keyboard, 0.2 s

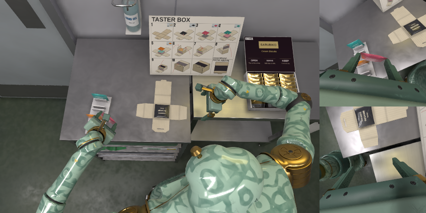R 196 973 371, -26 97 2, 6 0 100, 110. L -224 947 299, 7 74 67, 73 42 -54, 69. Base. Camera 1934, 0 93 36, 100 0 0

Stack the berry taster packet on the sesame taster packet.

L> d30 f4 w8 i3 e15 j15 x3
